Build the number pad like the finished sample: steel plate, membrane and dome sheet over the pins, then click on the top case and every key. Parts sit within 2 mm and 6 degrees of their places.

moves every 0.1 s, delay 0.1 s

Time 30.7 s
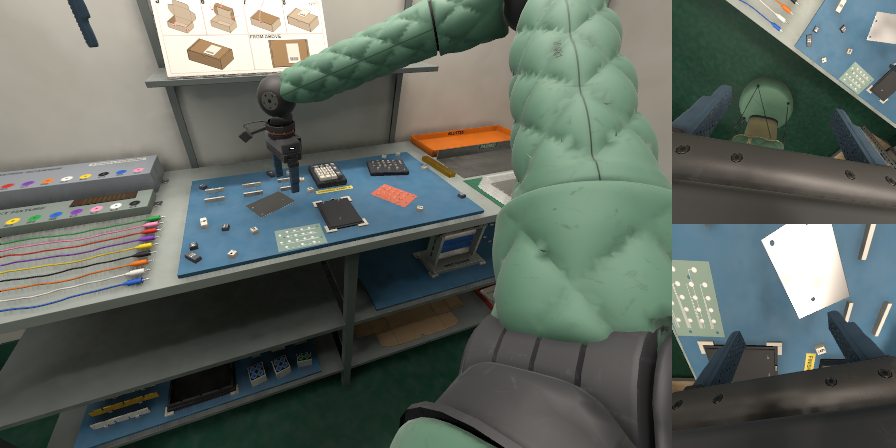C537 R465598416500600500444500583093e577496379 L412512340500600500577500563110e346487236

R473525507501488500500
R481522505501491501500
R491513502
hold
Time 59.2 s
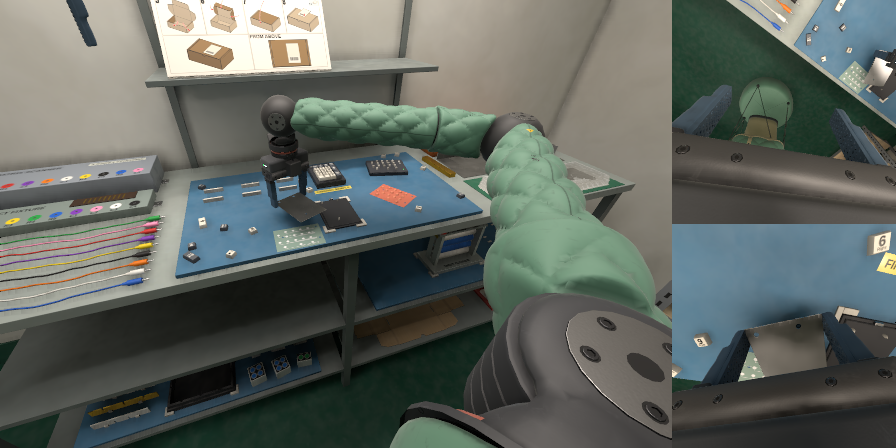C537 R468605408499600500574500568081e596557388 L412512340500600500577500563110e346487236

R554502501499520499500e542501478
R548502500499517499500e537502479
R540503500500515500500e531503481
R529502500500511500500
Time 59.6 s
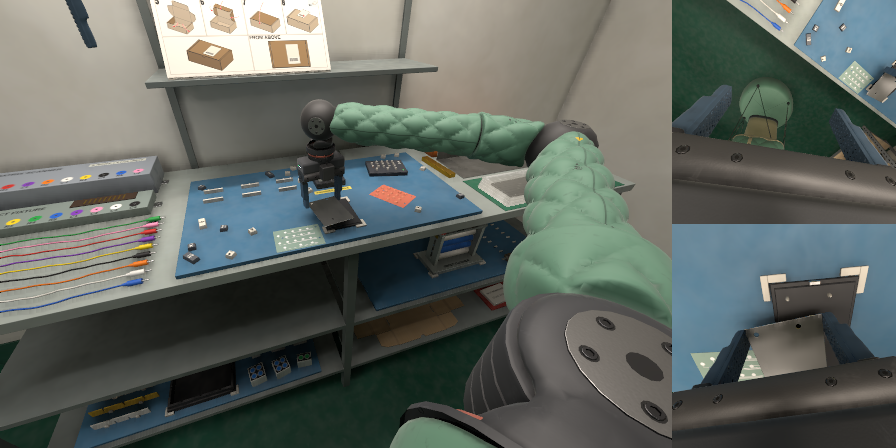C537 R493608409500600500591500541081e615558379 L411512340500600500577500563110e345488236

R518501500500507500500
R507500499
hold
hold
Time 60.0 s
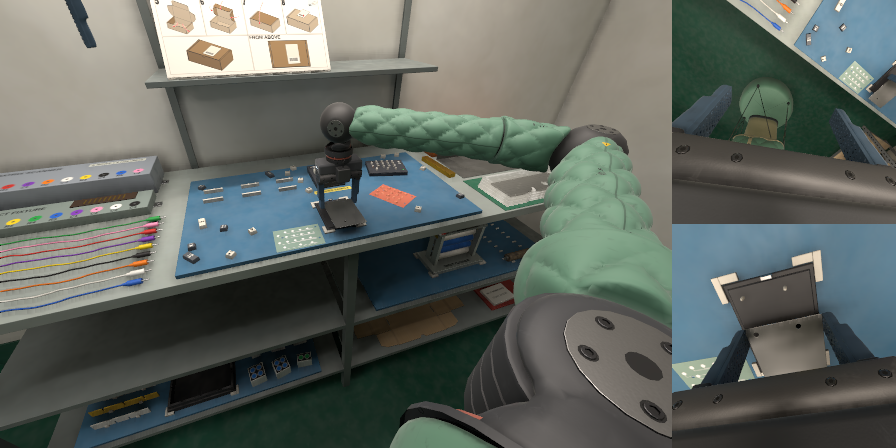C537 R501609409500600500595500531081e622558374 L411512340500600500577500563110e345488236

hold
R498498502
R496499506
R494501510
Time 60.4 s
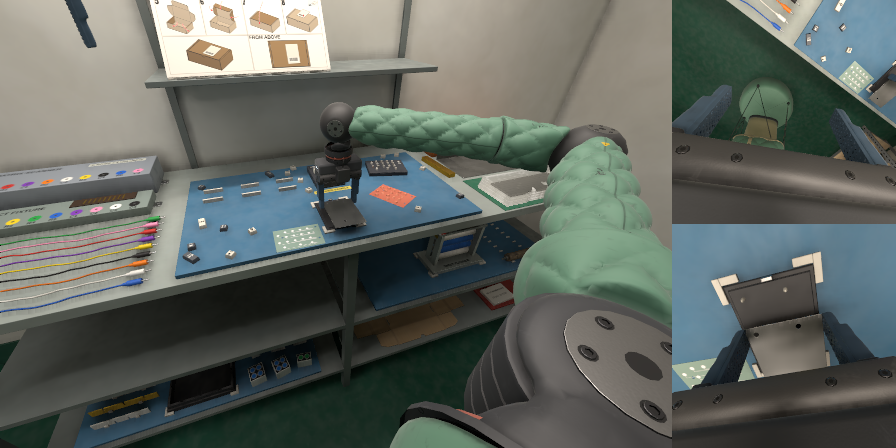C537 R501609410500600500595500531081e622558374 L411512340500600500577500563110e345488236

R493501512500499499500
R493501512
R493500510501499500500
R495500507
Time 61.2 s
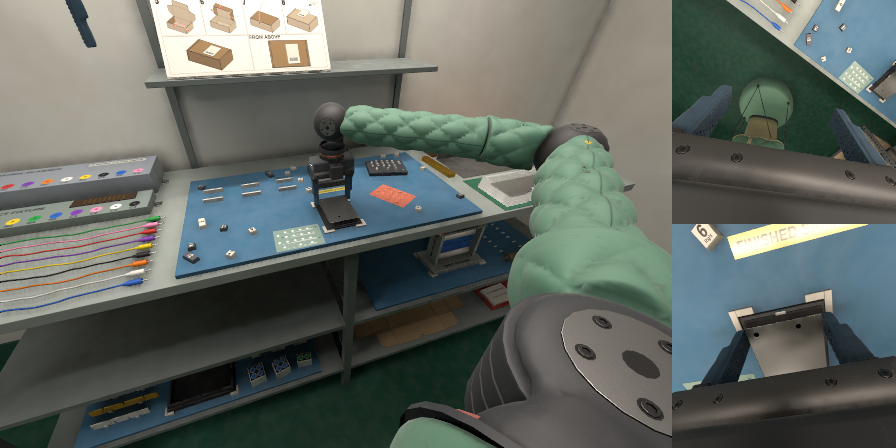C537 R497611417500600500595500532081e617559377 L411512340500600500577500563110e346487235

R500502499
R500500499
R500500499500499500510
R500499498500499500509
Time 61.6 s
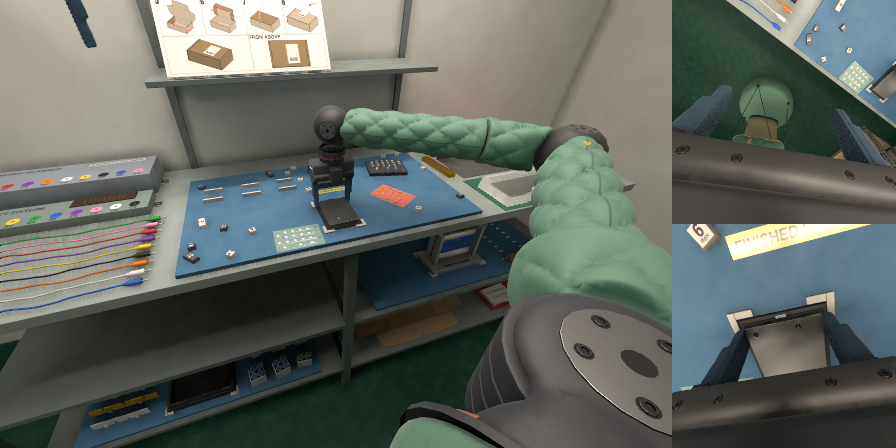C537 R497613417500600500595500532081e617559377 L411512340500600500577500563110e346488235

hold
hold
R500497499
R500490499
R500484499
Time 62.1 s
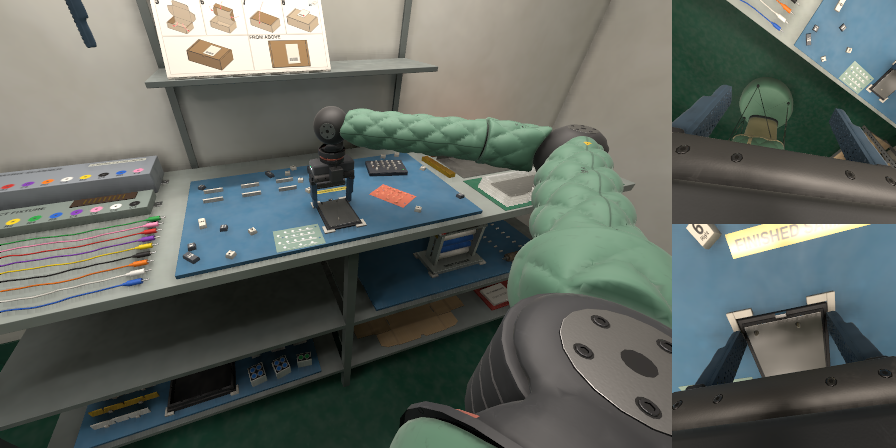C537 R497613417500600500594500533090e617560377 L411512340500600500577500563110e346488235

R499487499
R499494499
hold
hold
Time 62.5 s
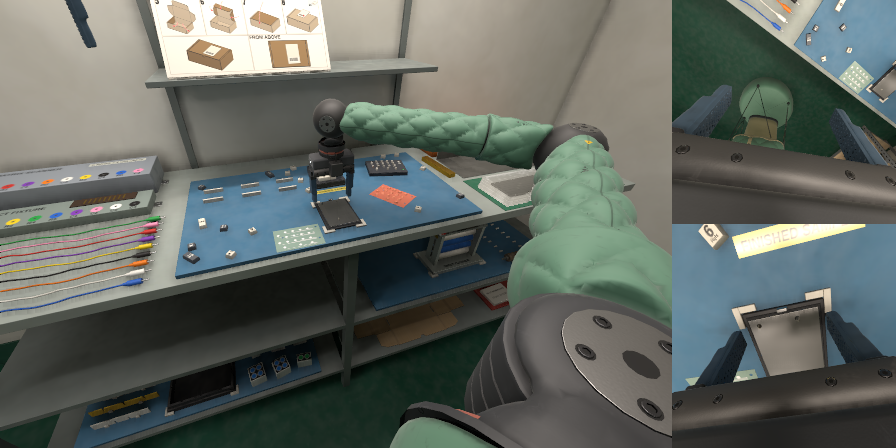C537 R497609417500600500594500533090e617559378 L411512340500600500577500563110e346488236

R496496490500490500500
R490493480500478500500e492497505 Le501503505
R484492470500466500500
R481492465500459500500
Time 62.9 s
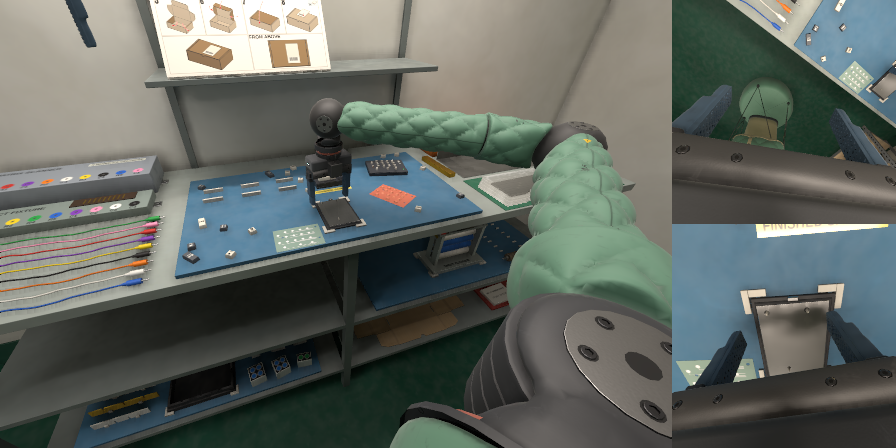C537 R494608412500600500586500551090e616558378 L411512340500600500577500563110e346487235

R479495461500455500500
R479497462500455500500
R479500462500455500500e481498510
R479503462499455500500
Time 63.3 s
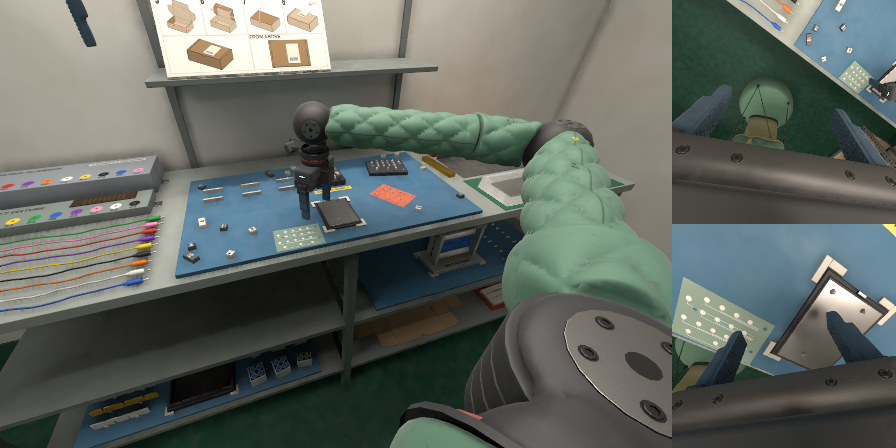C537 R486606398500600500540500592090e612558381 L411512340500600500577500563110e346487236

R482504465500459500500
R483505467500462500500
R487504475500471500500
R491504483500480500500
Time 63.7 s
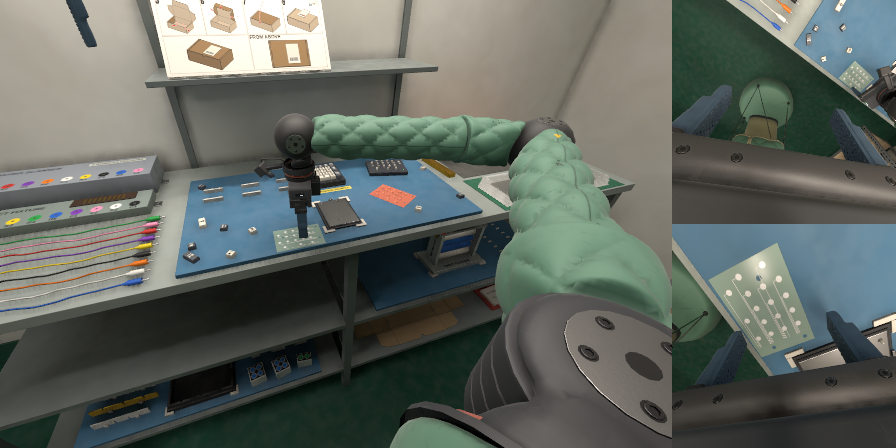C537 R479609384500600500484500599090e605558384 L411512340500600500577500563110e346487236

R496502491500490500500
R499500496
hold
hold
R499503500
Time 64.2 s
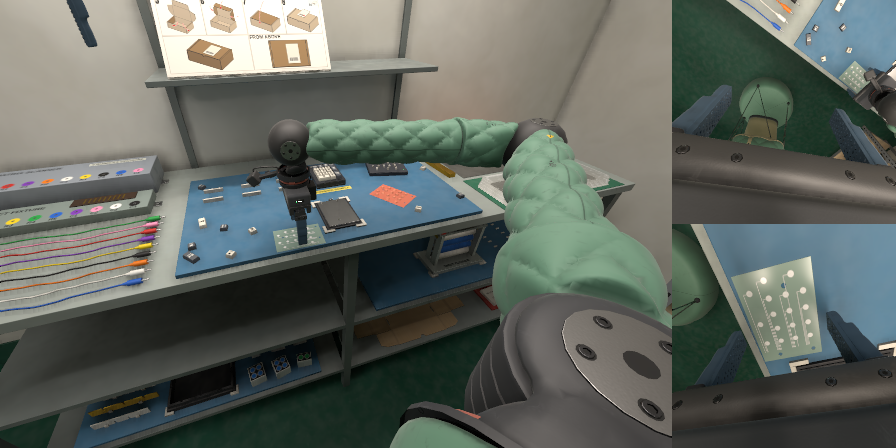C537 R477610381500600500472500596090e603559386 L412512340500600500577500563110e346487236

R498507500500500500500
R498508500
R499506499
R500503499
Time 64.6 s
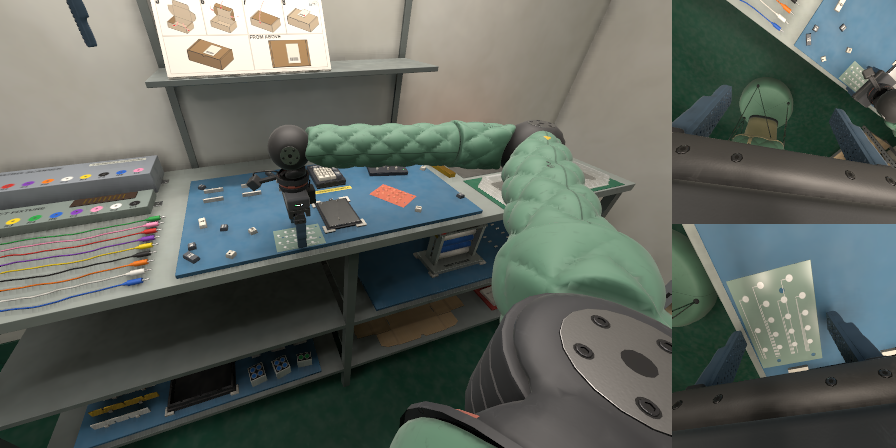C537 R476613382500600500472500596090e602560386 L411512340500600500577500563110e346487236

R500501499
hold
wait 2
R500500498
R500501498
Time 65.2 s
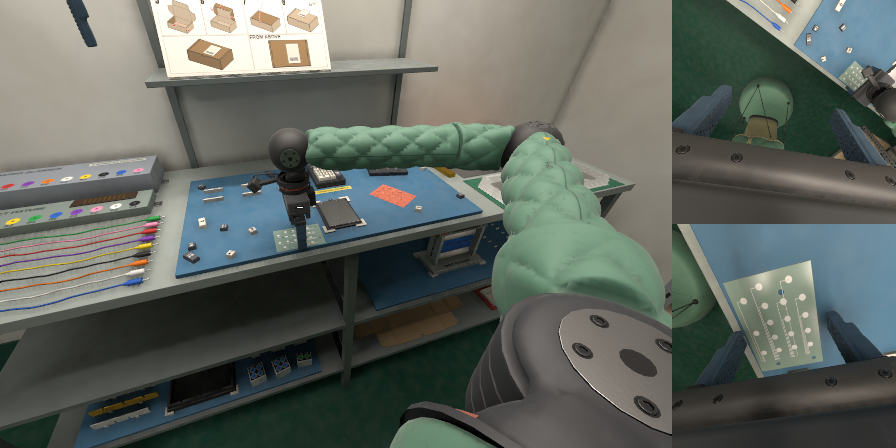C537 R476614382500600500472500596090e602560386 L412512340500600500577500563110e346487236

R500502498
R500501499
R500500499
hold
hold
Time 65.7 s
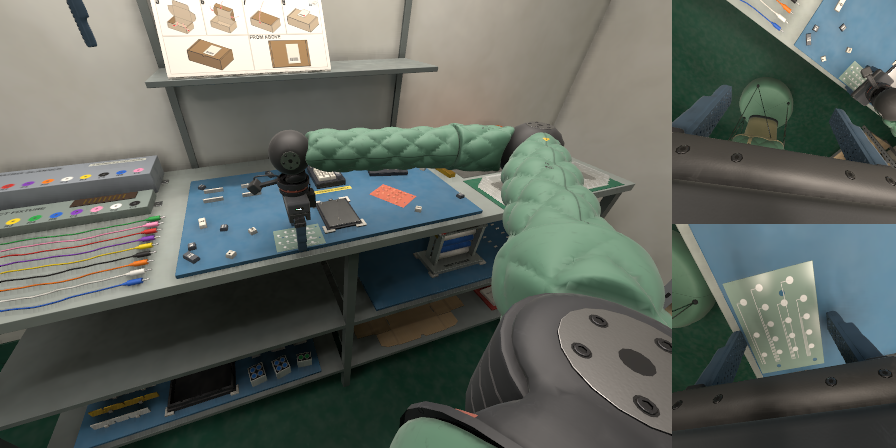C537 R476615382500600500472500596090e602561386 L412512340500600500577500563110e346487236

R500500499500500500492
hold
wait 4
R499500500500499500500
R498500504500498500500
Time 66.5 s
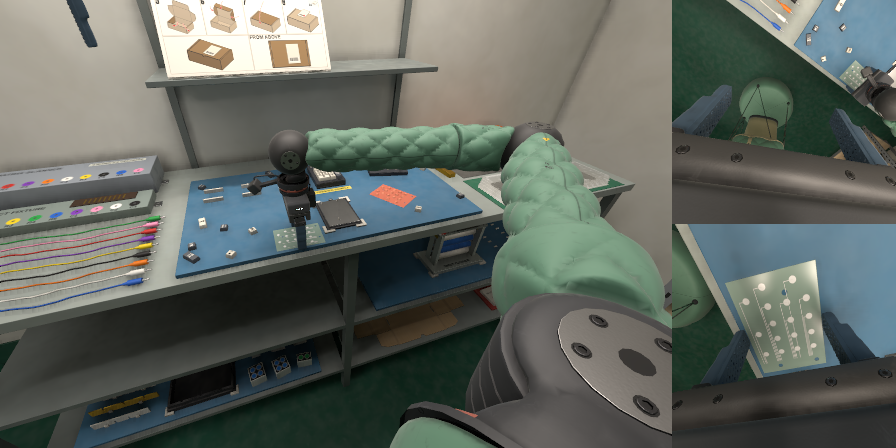C537 R476615382500600500472500596082e602561386 L411512340500600500577500563110e346487236

R496500509500497500500e495500503
R495500514500496500500e492497504
R494500516500495500500e491498504
R494500516500494500500e491501504
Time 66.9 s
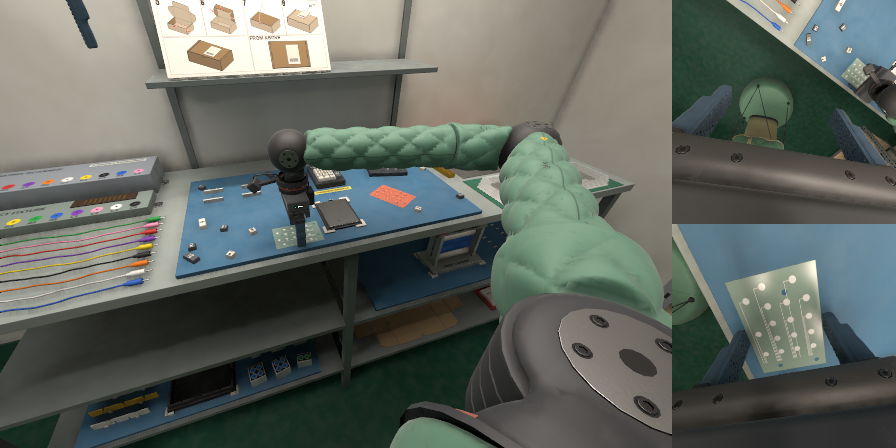C537 R475616385500600500469500595082e601560387 L411513340500600500577500563110e346487236

R493500516500495500500e489502505
R492500516500495500500e488502505
R493500513500492500500e490504504
R495500508500485500500e492502504
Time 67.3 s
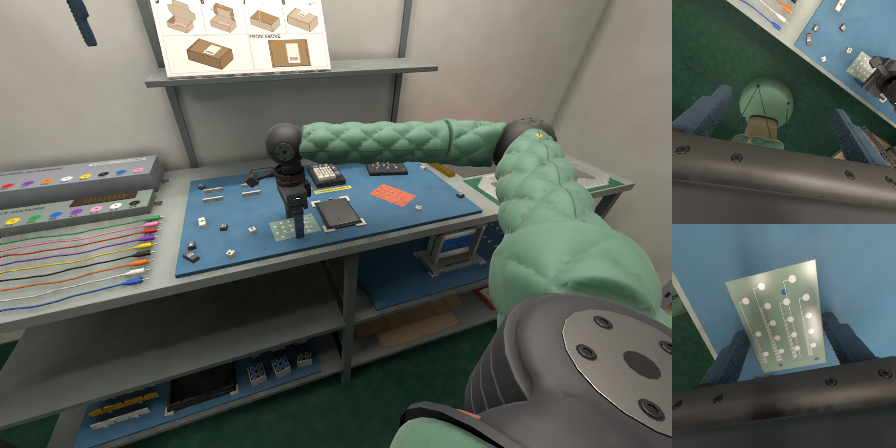C537 R473615392500600500461500592082e598559388 L411512340500600500577500563110e346487236

R498500503500479500500
R499500500500476500500
R500500499500475500500
R500500499500474500500
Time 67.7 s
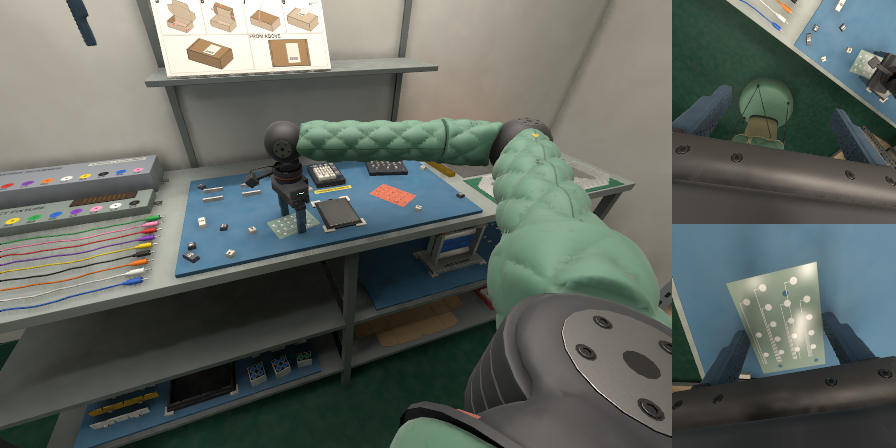C537 R472615395500600500440500580082e597559388 L411512340500600500577500563110e346487236

R500500498500474500500
R499500498500474500500
R499500498500474500500
R500500498500474500500e495499502
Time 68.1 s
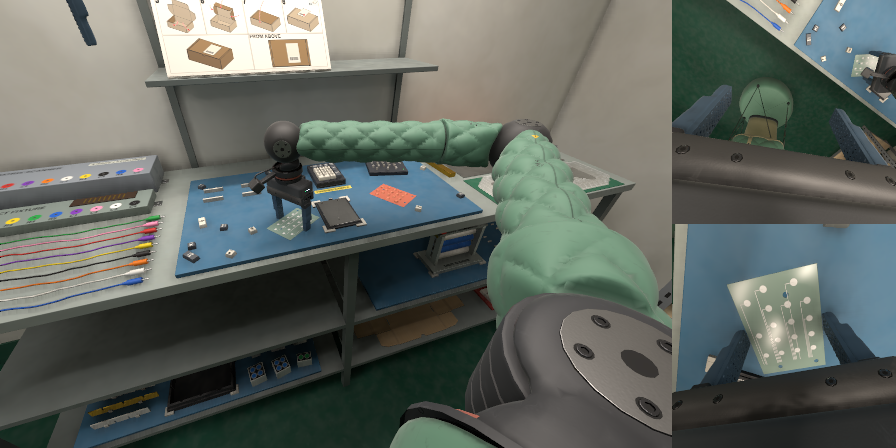C537 R471615395500600500415500553082e597560388 L412512340500600500577500563110e346487236

R500500498500474500500
R500500498500474500500
R500500498500475500500
R500500498500477500500
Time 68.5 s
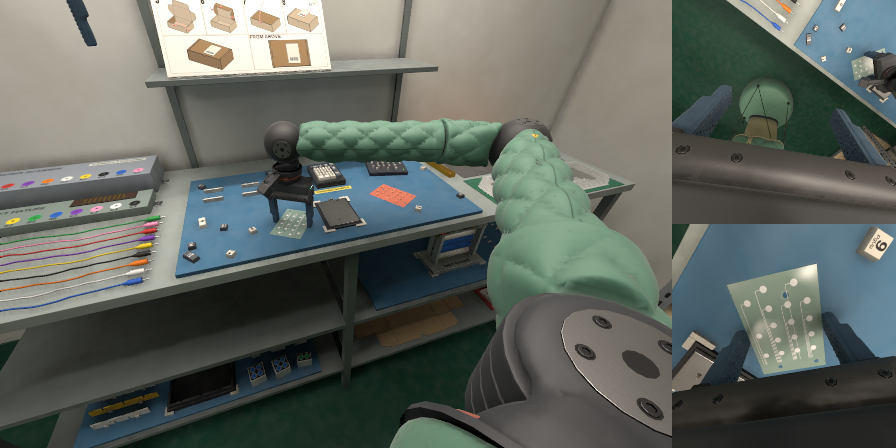C537 R471615395500600500402500519082e597560388 L412512340500600500577500563110e346487236

R500500499500481500500
R500500498500486500500
R500500498500491500509
hold
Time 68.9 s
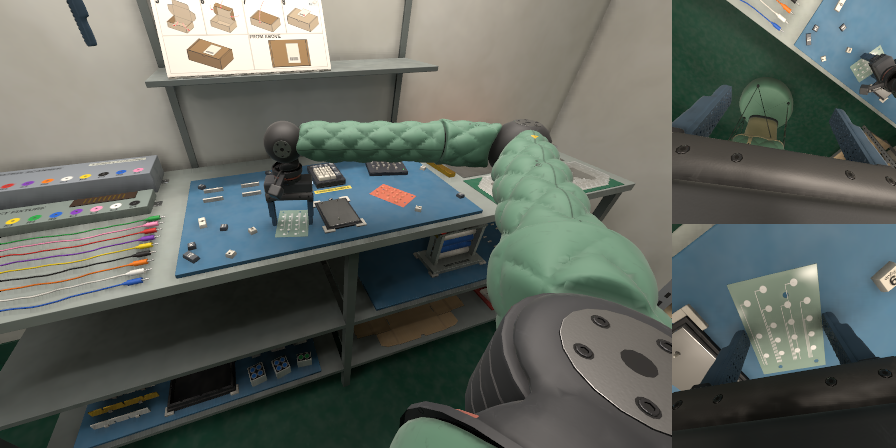C537 R471615395500600500400500492082e597560388 L412512340500600500577500563110e346487236

hold
hold
R500497498
R500492498
R499488505500500500461
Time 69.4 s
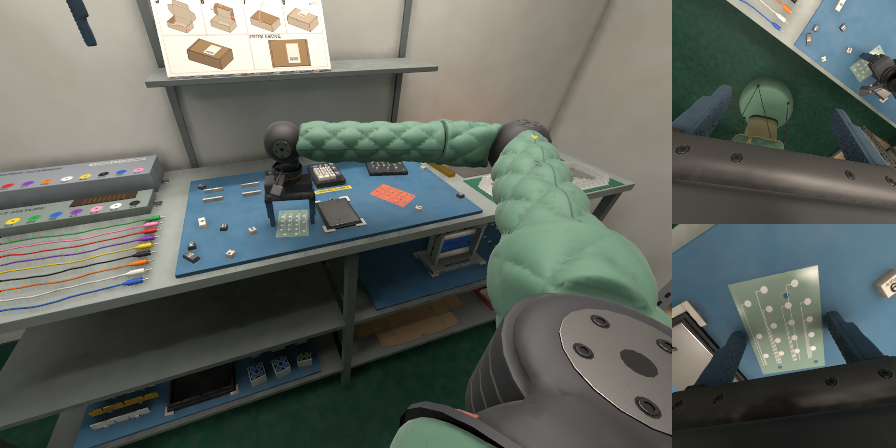C537 R471615395500600500401500488091e597560388 L412512340500600500577500563110e346487236

R498485517
R496488528e490496505
R495492536e488497504
R496496535e487499505
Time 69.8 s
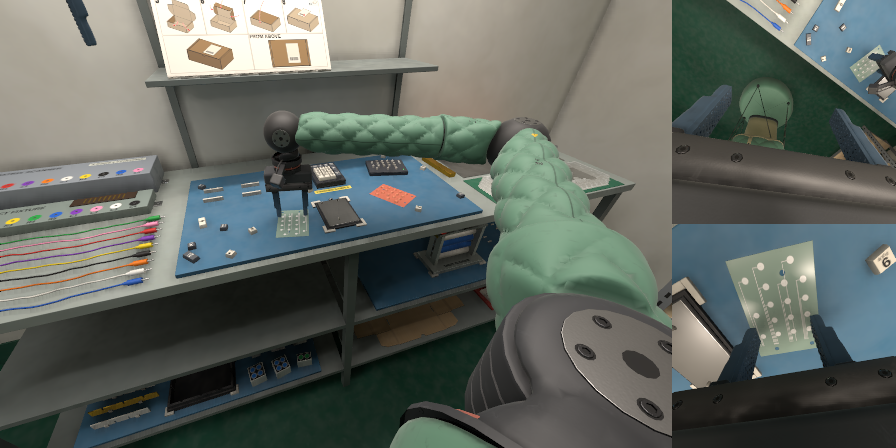C537 R471611401500600500401500488052e596559389 L412512340500600500577500563110e346487236

R498500526e490503504
R498499515e492501503
R499499506
hold
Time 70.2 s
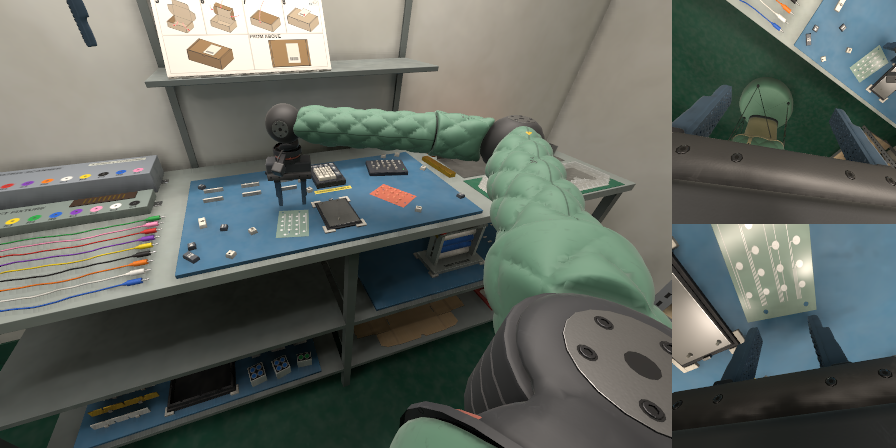C537 R469611412500600499401500488052e594558389 L412512340500600500577500563110e346487235

hold
hold
R500502500500501500500
R501505501500502500500
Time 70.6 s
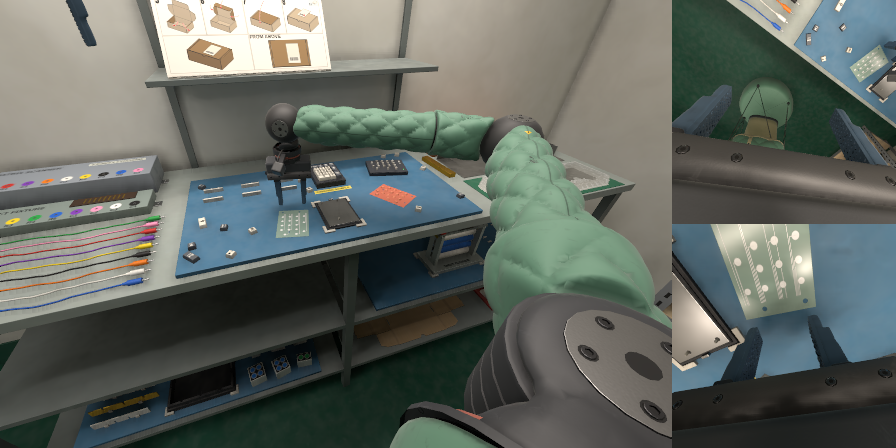C537 R469611413500600500401500488052e593558390 L412512340500600500577500563110e346487235

R501505501500502500500
R501504500
R501504499500501500500
R500505499
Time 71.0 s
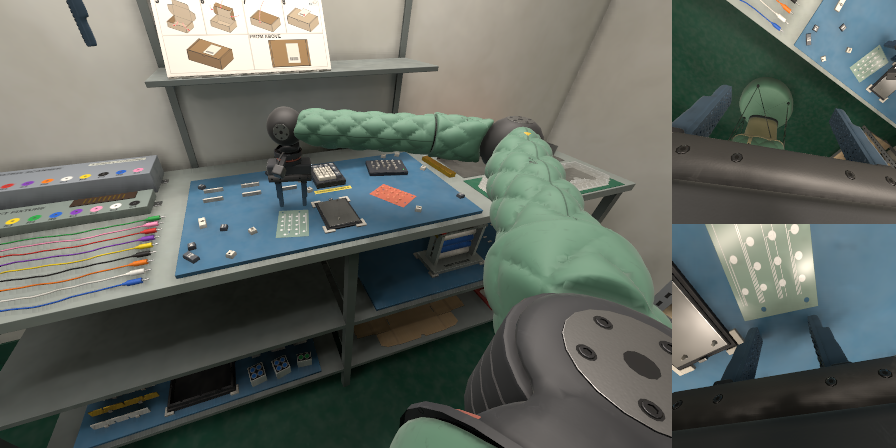C537 R470613414500600500400500491052e594559389 L412512340500600500577500563110e346487235

R500504499
R500503499
hold
hold
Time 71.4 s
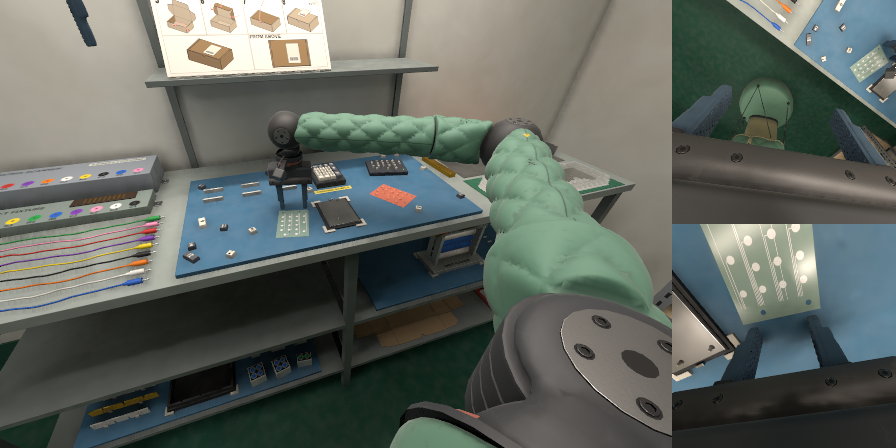C537 R470615414500600499400500491052e594560389 L412512340500600500577500563110e346487235

R500500496
R500500493
R500500489500498500500
R499500484500496500500
R498500479500493500500
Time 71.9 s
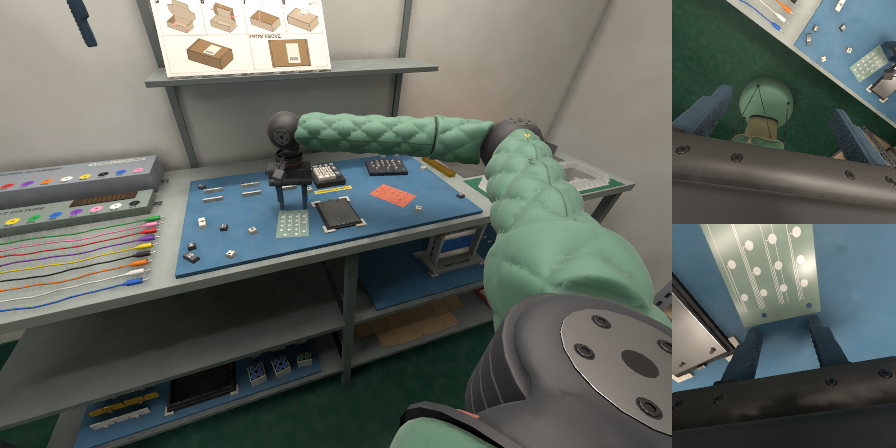C537 R470615413500600500400500491052e594560389 L412512340500600500577500563110e346487235

R498500478500492500500
R499500477500492500500
R501500476500494500500
R503500475
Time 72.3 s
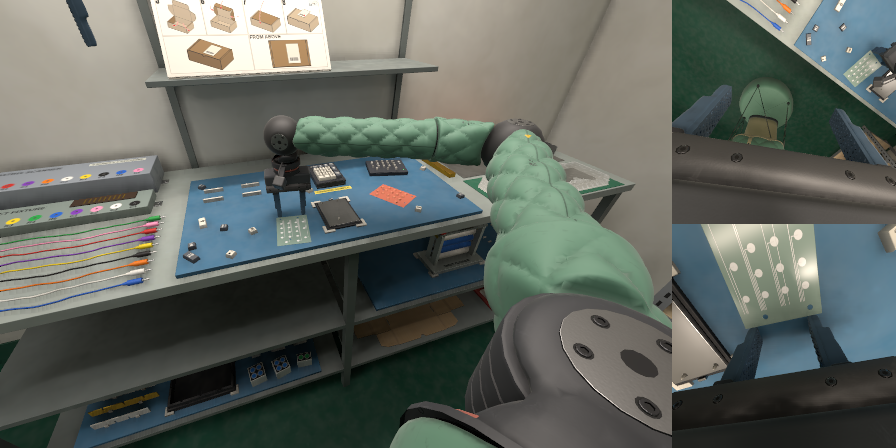C537 R469615405500600500402500480052e594560389 L412512340500600500577500563110e346487236

R505500476
R505500478
R505500480e500498500
R503500485e499498500
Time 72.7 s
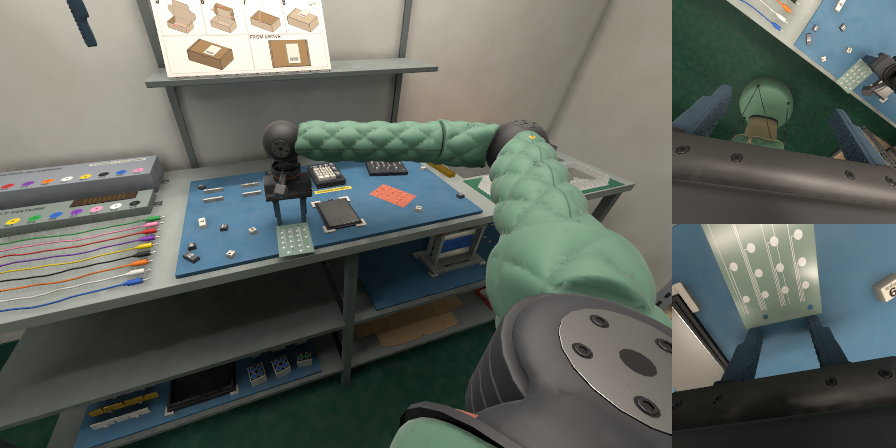C537 R471615396500600500402500478052e597561388 L412512340500600500577500563110e346487236

R502500489
R501500493
R500499497
R499495500
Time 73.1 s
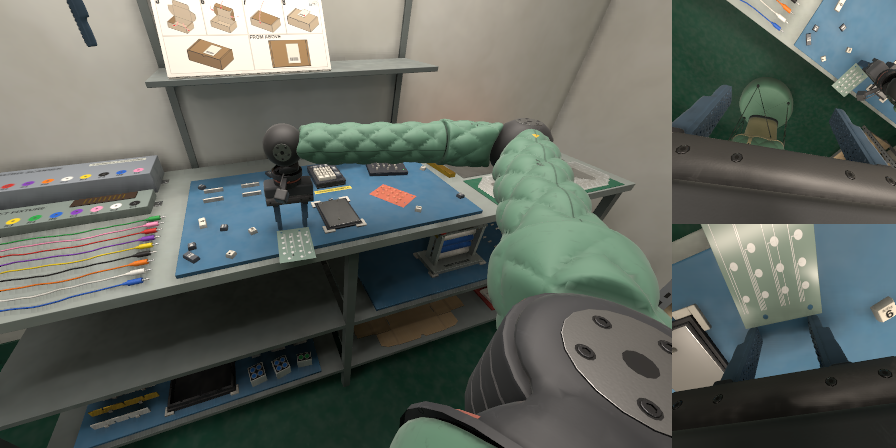C537 R472615391500600500402500478052e598559388 L412512340500600500577500563110e346487236

R499491500500500500540
R502487489500500500540
R505488475500500500540
R509489463500500500531
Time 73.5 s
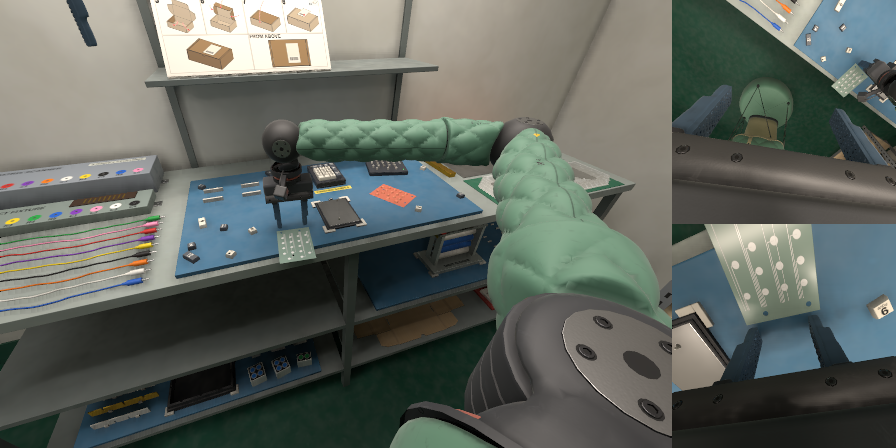C537 R472613390500600500402500478063e598559388 L412512340500600500577500563110e346487235

R510491455
R510495455
R509500458e501500499
R507502468e500500500
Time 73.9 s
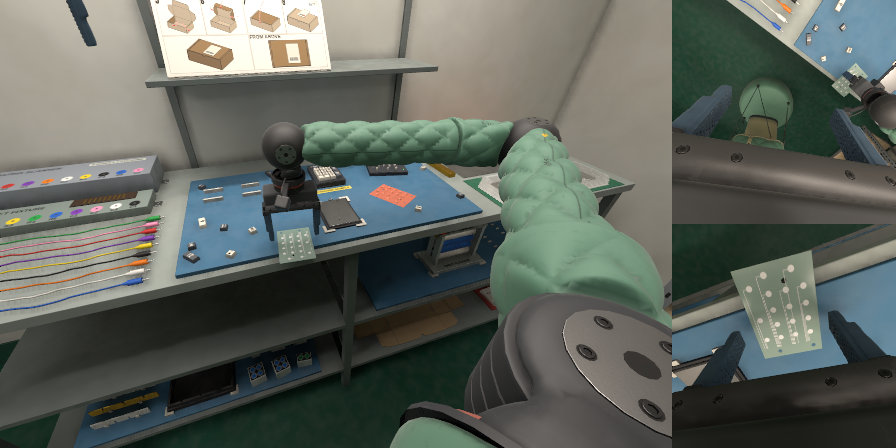C537 R475610374500600500402500478094e601559387 L412512340500600500577500563110e346487236

R505502478e499501500
R503501488
hold
hold
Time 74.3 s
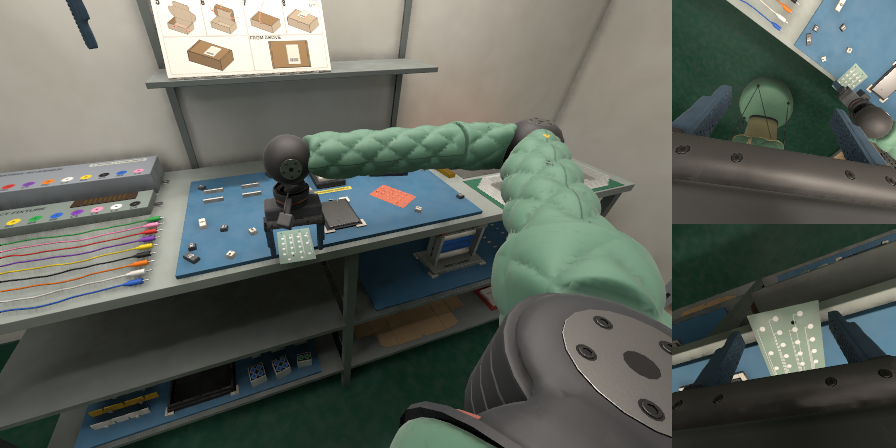C537 R478612365500600500402500478094e602559386 L411513340500600500577500563110e346487236

hold
R499503498
R498508498
R499510499
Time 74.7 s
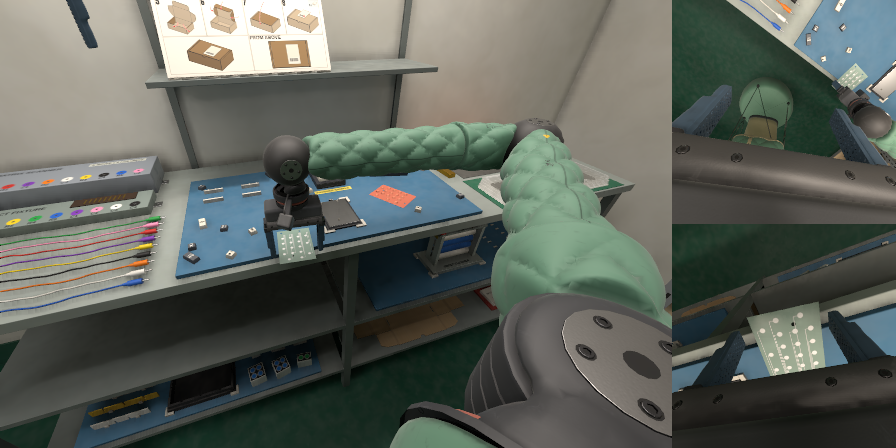C537 R478612364500600500402500478094e601559386 L412513340500600500577500563110e346487236

R499508499
R500504499
R500502498
hold
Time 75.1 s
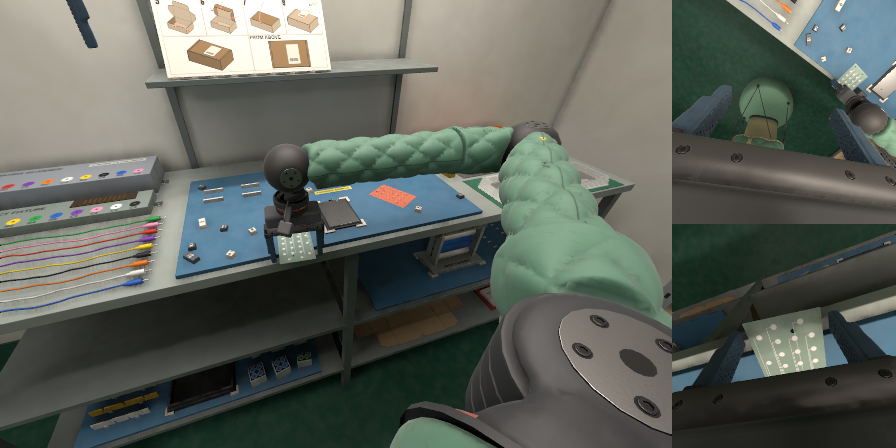C537 R477616364500600500402500478094e601560386 L412513340500600500577500563110e346487236

hold
R500498499500500500486
hold
hold
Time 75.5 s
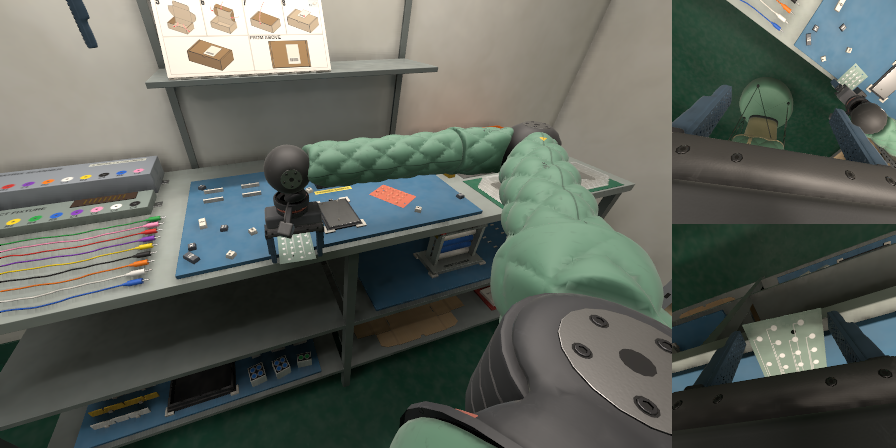C537 R478616364500600500402500478082e601561386 L412513340500600500577500563110e346487236

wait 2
R499493499
R500487501
R506485509
R512486518501499500500
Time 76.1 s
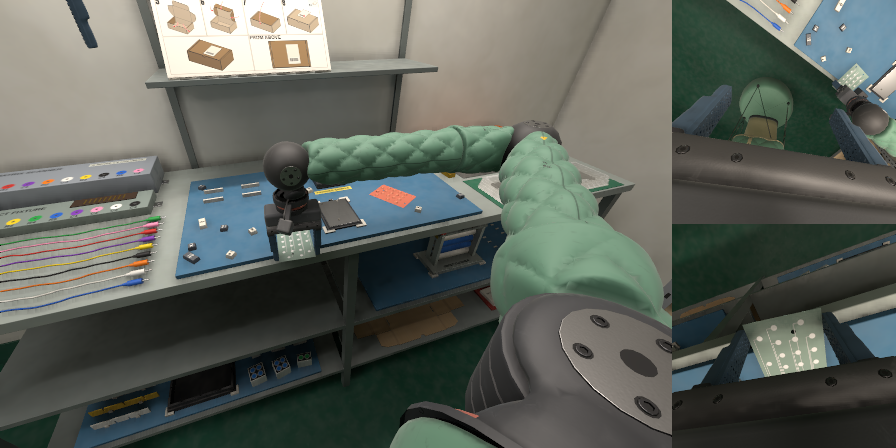C537 R477614364500600500402500478082e601560386 L412513340500600500577500563110e346487236

R518487529501498500500
R522487536500497500500
R524490540500497500500
R524492540500497500500e521497488 Le501503505
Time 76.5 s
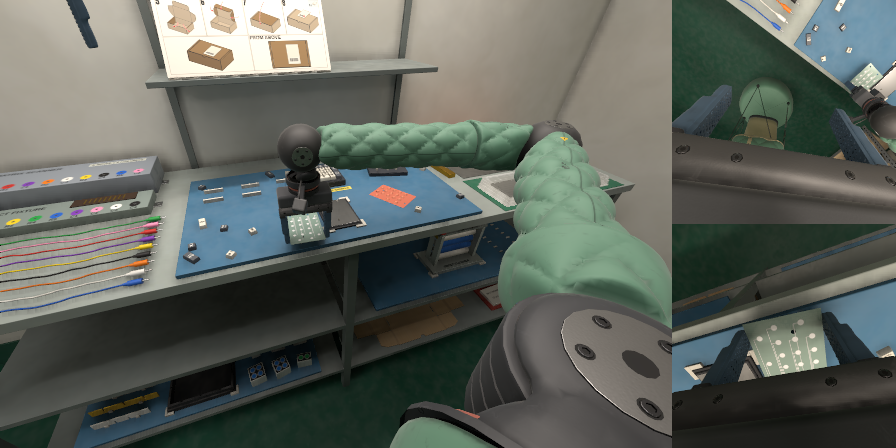C537 R484609376500600500403500476082e610559382 L412513340500600500577500563110e346487236

R524495540501497500500
R525497541501497500500
R523501537500497499500
R520502532500497499500
